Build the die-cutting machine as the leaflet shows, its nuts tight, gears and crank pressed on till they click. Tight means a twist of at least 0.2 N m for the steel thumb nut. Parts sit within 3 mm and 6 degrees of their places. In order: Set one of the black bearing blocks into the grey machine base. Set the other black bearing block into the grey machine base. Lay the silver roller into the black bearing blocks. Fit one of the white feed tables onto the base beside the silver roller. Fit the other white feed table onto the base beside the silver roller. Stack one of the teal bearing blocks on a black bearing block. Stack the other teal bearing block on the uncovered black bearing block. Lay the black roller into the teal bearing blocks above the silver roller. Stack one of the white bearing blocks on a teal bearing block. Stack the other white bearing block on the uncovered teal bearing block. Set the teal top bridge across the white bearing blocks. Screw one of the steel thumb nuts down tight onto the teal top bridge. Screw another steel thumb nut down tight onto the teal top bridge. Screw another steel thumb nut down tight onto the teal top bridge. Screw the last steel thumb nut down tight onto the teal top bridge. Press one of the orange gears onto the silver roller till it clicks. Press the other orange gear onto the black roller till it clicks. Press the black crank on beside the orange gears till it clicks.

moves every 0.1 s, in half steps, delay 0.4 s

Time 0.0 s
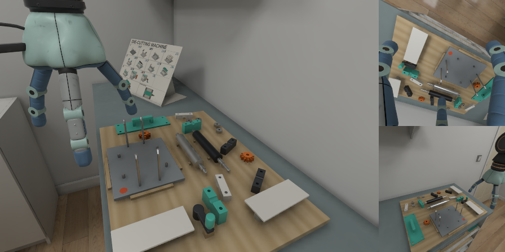C529 R462539317500600500464500593142t500418647i571541647m429541647e383459286

hold
R500494500
R500482500e500482500
R502466500e500462500
R504450500e500450500
R504444500500500500500e498450500
R500446500e498450500
R500454500e500450500
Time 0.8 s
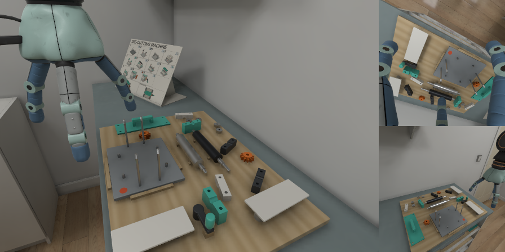C529 R462536317500600500464500593142t500418647i571541647m429541647e383458286

R502456502e502448500
R502460502500500500500e502446500
R500468500e502446500
R498484498e504454502
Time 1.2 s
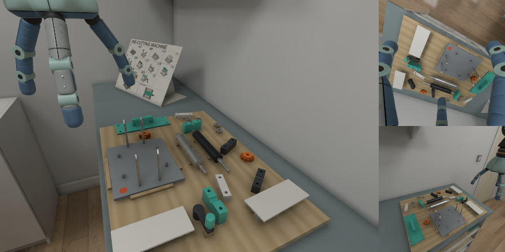C529 R462524317500600500464500593142t500418647i571541647m429541647e383448286

R496498498500500502500
hold
hold
hold
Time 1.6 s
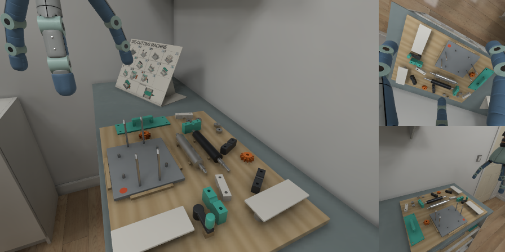C529 R462517317501600500464500593142t500418647i571541647m429541647e383436286

hold
R504500502
B504504501
B510510502
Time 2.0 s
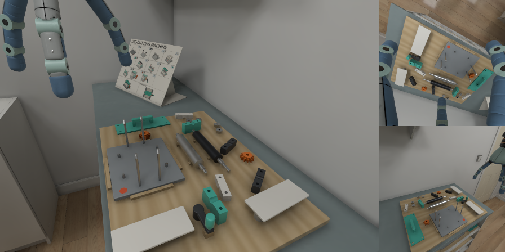C529 R461517317500600500464500593142t500418647i571541647m429541647e384433286

B516516503
B521521503
B525525504
B529530505
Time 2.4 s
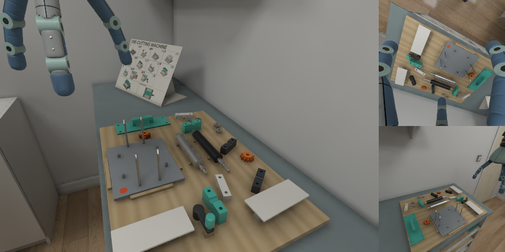C529 R462517318500600500464500593142t500418647i571541647m429541647e384433287

B531533506
B534535506
B535536506
B535536506
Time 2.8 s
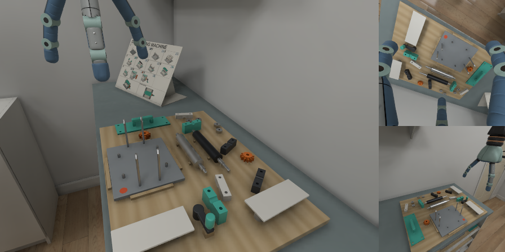C529 R467517332500600500463500593142t500418647i571541647m429541647e389433298

B534535506
B532533505
B530531505
B525526505
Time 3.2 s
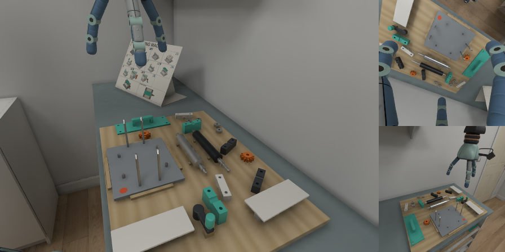C529 R474517354500600500461500592142t500418647i571541647m429541647e396433318

B521522504
B516516503
B511511502
hold
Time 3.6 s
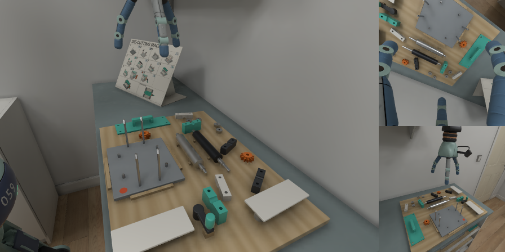C529 R480517374500600500460500591142t500418647i571541647m429541647e403433337

hold
hold
hold
hold
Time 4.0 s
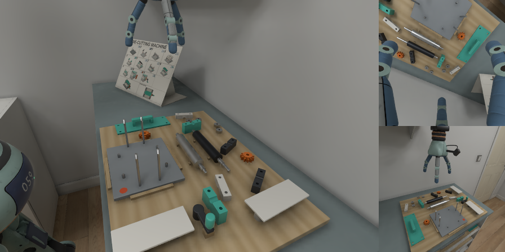C529 R483517383500600500459500591142t500418647i571541647m429541647e407433347

R510496503500512500500t500503500i497498500m503498500
R520496500500528500500t500512500i490494500m510494500
R532520499500548500500i490494500m510494500
R544550500500566500500t500510499i491495499m509495499
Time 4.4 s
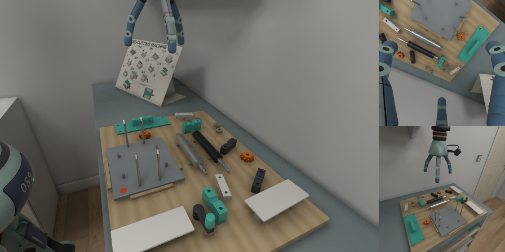C529 R483516382500600500459500591142t500418647i571541647m429541647e407433347

R550568501500574500500t500507499i491495499m509495499
R552570501500572500500t500506500i490495500m510495500
R550568499500572498500t500506500i489494500m511494500
R548568498500574498500t500506500i489494500m511494500
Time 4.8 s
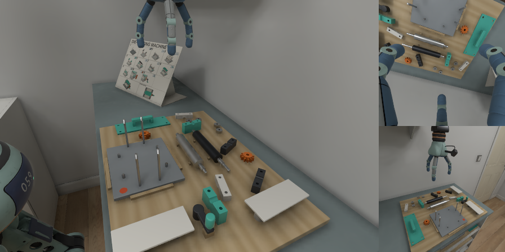C529 R488519382500600500485500599125t500429647i561535647m439535647e410435349

R548566500500574498500t500507500i490494500m510494500
R550566501500572500500t500508500i490494500m510494500
R552568499500574500500t500509500i490494500m510494500
R552570499500574498500t500509500i490494500m510494500
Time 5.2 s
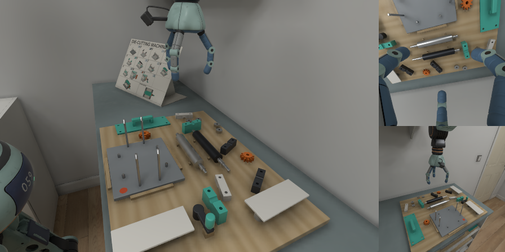C529 R499534382500600500539500592102t500437646i550529647m450529647e422441352

R550568501500574498500t500509500i490494500m510494500
R548566500500574498500t500511500i490494500m510494500
R550568499500574498500t500512500i496497500m504497500
R550568499500572498500t500512500i496497500m504497500
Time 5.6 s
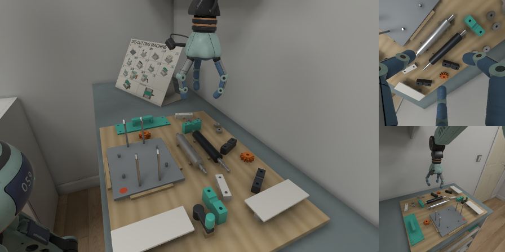C529 R510549382499600500582501558078t500447646i538522647m462522647e434451355

R548568500500572500500t500512500i497498500m503498500
R548566500500574500500t500503500i494497499m506497499
R546562500500568498500t500511496i481489493m519489493
R542558500500562498500t500504499i495497498m505497498
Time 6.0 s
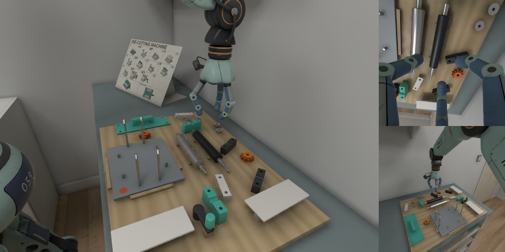C529 R521564382500600500600500506055t500460646i529516647m471516647e445463358

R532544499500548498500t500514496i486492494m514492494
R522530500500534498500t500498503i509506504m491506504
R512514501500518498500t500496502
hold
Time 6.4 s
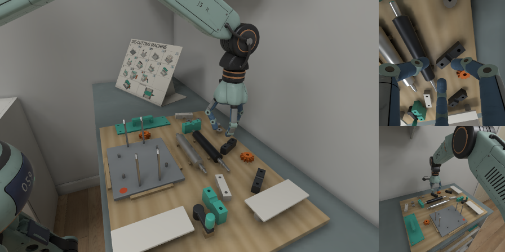C529 R531578382499600500590501455031t500471645i518510644m482510644e455478359

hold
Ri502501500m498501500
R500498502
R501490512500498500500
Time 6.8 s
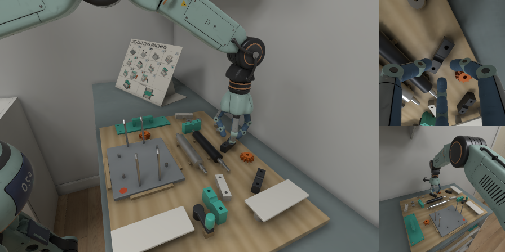C529 R536583382500600500578500437037t500472646i522513646m478513646e459487360

R504484526500496500500
R505496533500496500500
R505510531500496500500
R504510518
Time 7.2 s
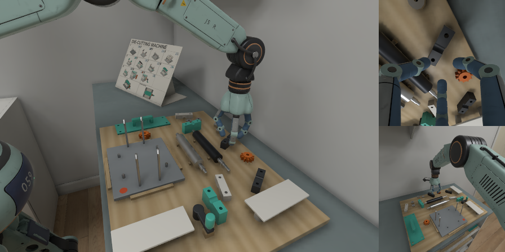C529 R536583383500600500578500437042t500470646i525515647m475515647e459487360

R501504508
hold
hold
R500512498
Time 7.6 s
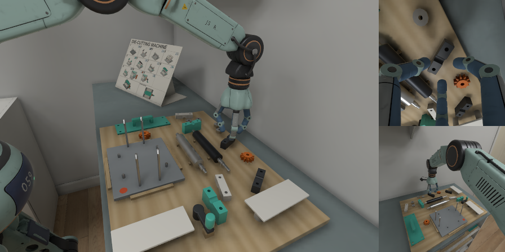C529 R537582389500600500580500440042t500470646i525515647m475515647e459490363

R502524498502502500500
R502530498
R500528500
R498524500
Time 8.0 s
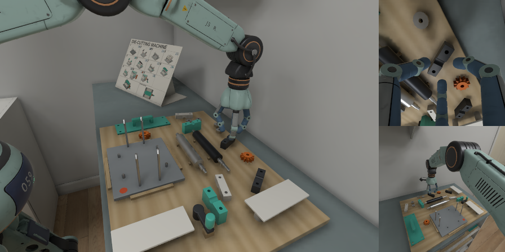C529 R537583389500600500580500440042t500470646i525515647m475515647e460491363

R500518500
hold
hold
R500500500
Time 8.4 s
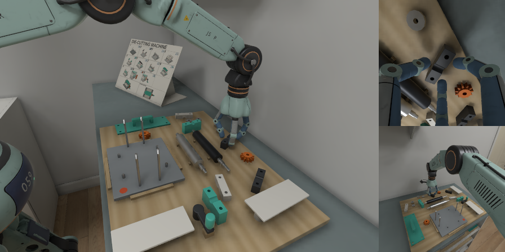C529 R537589389499600500579501439042t500470646i525515647m475515647e461494363

hold
Rt500505501i496497500m504497500
hold
Rt500506501i496497500m504497500
Rt500506501i497498500m503498500
Rt500506500i498499500m502499500
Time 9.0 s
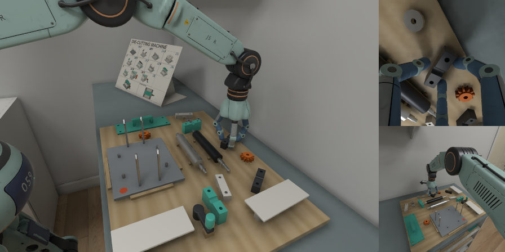C529 R537591389500600501579501439042t500470646i525515647m475515647e461495363

Rt500507500
Rt500506500
Rt500506500i498498500m502498500
Rt500507499i498497499m503497499
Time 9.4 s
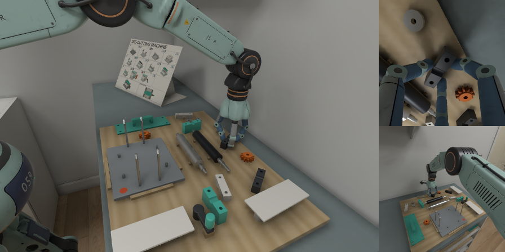C529 R537591389500600501579501439032t500477648i521512647m479512647e461495363

Rt500508499i497495499m503495499
Ri497494498m503493498
Ri496492497m503492497
hold
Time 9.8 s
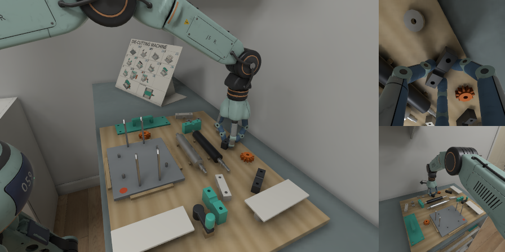C529 R537591389500600501579501439029t500480649i520513647m480513647e461495363

R500500500
R494482499
R486460499500502500500
R460444494502508500500
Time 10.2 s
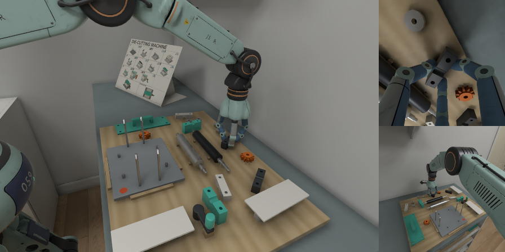C529 R537590389500600501579501439028t500481651i520512647m480512647e461495363

R432442492502514502500
R415448490502516504500
R407460490502518504500
R405464487502518504500
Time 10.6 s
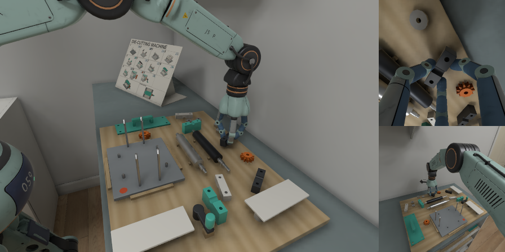C529 R535586389500600501579501438028t500480651i520511646m480511646e460491363

R403464487502518504500
R403464487502518504500
R403464489502518504500
R405464489504518504500
